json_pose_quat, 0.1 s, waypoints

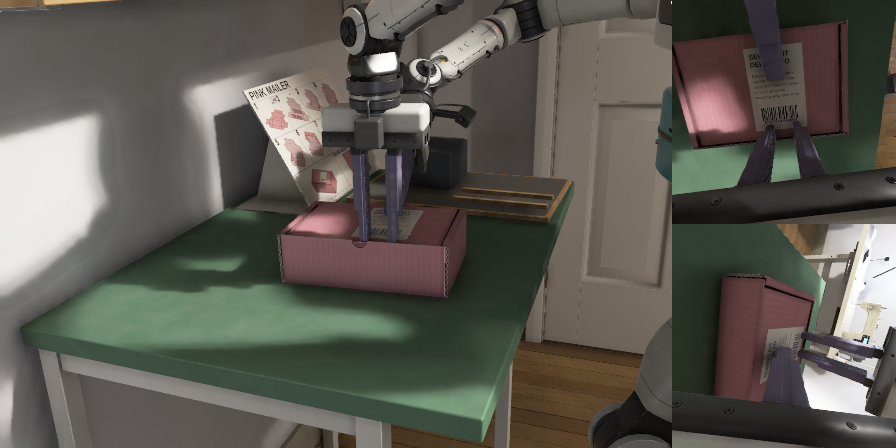R 501 -53 887, 16 81 -56, 11 55 83, 0. L 519 35 882, 0 -2 -100, -98 20 0, 26. Camera 481 903 1200, 10 -94 -33, -99 -9 -5
{"right": {"position": [0.501, -0.053, 0.887], "rotation": [0.048, 0.085, 0.878, 0.468], "gripper": 0.000}, "left": {"position": [0.519, 0.035, 0.882], "rotation": [0.008, 0.633, -0.774, 0.008], "gripper": 0.026}}

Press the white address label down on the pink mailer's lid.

{"right": {"position": [0.500, -0.057, 0.881], "rotation": [0.044, 0.088, 0.883, 0.459]}, "left": {"position": [0.514, 0.012, 0.878], "rotation": [0.006, 0.632, -0.775, 0.005]}}
